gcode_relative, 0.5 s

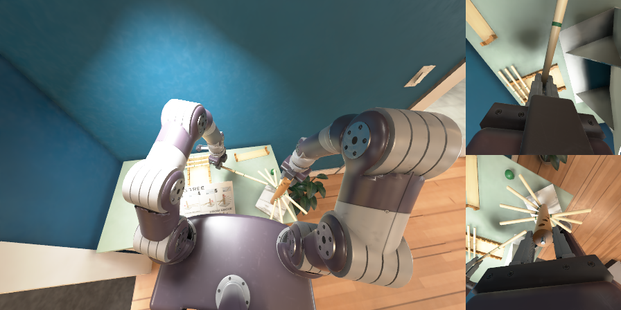R 324 -209 325, 1 0 -100, -66 -75 -1, 37. L 433 112 218, 0 0 -100, -95 33 0, 10. Base. Camera 14 5 933, 57 4 -82, 8 -100 0

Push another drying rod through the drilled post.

T1 G91 G1 X0.2 Y-0.1 Z-0.1 A0.0 B0.0 C0.0 S0.0
T2 G91 G1 X-9.0 Y-29.2 Z3.6 A0.0 B0.0 C0.0 S0.0
